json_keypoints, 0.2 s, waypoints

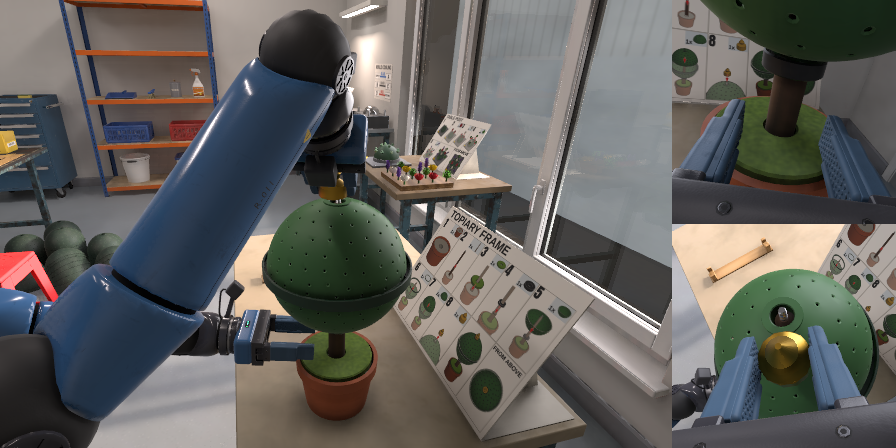R 608 101 443, 38 62 -68, 85 -52 0, 38. L 588 166 136, 92 -39 -6, -39 -92 0, 60. Base. Camera 405 -367 595, 37 84 -39, 92 -40 1
{"right": {"points": [561.7, 26.3, 524.6, 582.8, 116.1, 442.6, 632.4, 85.6, 442.6]}, "left": {"points": [477.6, 212.6, 142.4, 572.8, 129.5, 135.5, 603.5, 203.2, 135.5]}, "base": [0.0, 0.0, 0.000]}

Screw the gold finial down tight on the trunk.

{"right": {"points": [570.6, 41.2, 524.3, 596.0, 128.4, 442.2, 637.1, 103.1, 442.3]}, "left": {"points": [492.5, 206.7, 143.0, 587.6, 123.7, 136.2, 618.4, 197.3, 136.1]}, "base": [0.0, 0.1, 0.000]}
